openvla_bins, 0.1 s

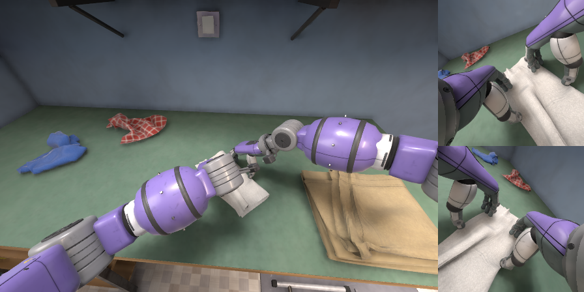R 78 82 616, -8 78 62, -74 -46 49, 62, tips 15 8 125, 21 85 125, 5 86 125, -13 86 122. L -9 124 572, 9 69 72, 45 61 -65, 63, tips 15 -8 124, 21 -86 125, 4 -86 125, -13 -86 122. Base. Head -5 42. Camera 497, 0 -74 -67

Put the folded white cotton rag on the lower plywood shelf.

127 129 128 128 127 129 167 128 128 128 128 128 128 128 128 128 128 128 128 128 128 129 128 128 129 166 128 128 128 128 128 128 128 128 128 128 128 128 128 128 128 128 128
